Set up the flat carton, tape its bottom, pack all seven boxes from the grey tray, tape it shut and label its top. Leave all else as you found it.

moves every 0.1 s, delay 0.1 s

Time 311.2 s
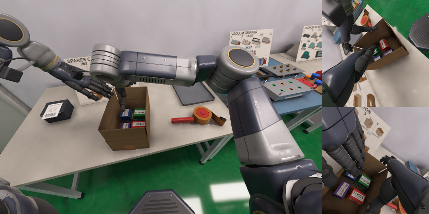C547 R463582342500600500495500600096t515464606i521630607m504630608r487630604l469625583e544535316 L423574334470595509407473477030t556396574i527356597m504347602r482355597l460377585e378554270 E497547

R501504499
R501500498
hold
hold
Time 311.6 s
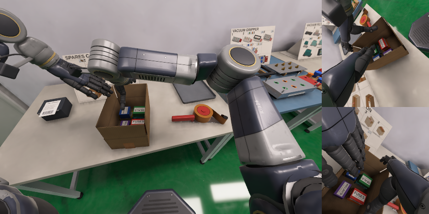C547 R463580342500600500495500600096t515464606i521630607m504630608r487630604l469625583e543535315 L423572334470595509407472477030t556396574i527356597m504347602r482355597l460377585e379554271 E497547

L501500499
R502505500 L502505499
R503524501 L503524500
R505543502e505519506 L503541501
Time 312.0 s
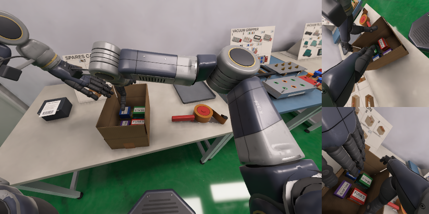C547 R463582342500600500495500600096t515464606i521630607m504630608r487630604l469625583e544536316 L423575334470595509407472477030t556396574i527356597m504347602r482355597l460377585e378555271 E497547

R507547501 L500545501
R511539500 L494537500500500500500
R521522500 L484520498e496513487
R529504500 L476504497e495501487
